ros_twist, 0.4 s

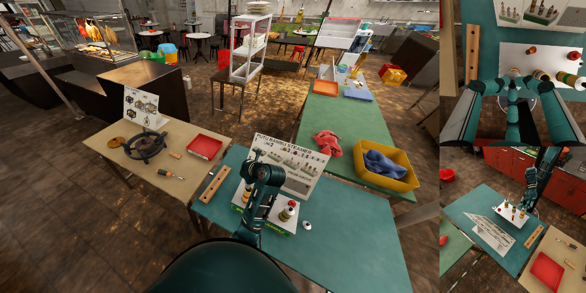R 476 -115 271, 25 -9 -96, -76 -64 -13, 11, tips 0 -15 152, 11 7 152, -11 7 151. Base. Camera 106 5 871, 69 4 -72, 6 -100 0

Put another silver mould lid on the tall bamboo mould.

twist: {linear: {x: 0.000, y: 0.000, z: 0.000}, angular: {x: 0.00, y: 0.00, z: 0.00}}
gripper: {position: 0.000}
thumb: {thumb_x: 0.000, thumb_y: 0.000, thumb_z: 0.000}
index: {index_x: 0.000, index_y: 0.000, index_z: 0.000}
middle: {middle_x: 0.000, middle_y: 0.000, middle_z: 0.000}
cmd_vel: {linear: {x: -0.038, y: 0.000}, angular: {z: 0.000}}
